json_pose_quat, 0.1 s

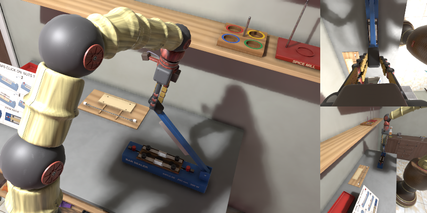R 592 -40 400, -1 16 -99, -100 -7 0, 40. Base. Camera -121 -323 1081, 69 25 -68, 42 -90 9
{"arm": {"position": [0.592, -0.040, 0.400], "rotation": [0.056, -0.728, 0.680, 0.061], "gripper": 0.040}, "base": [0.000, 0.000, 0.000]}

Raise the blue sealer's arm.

{"arm": {"position": [0.595, -0.091, 0.434], "rotation": [0.056, -0.725, 0.683, 0.061], "gripper": 0.030}}
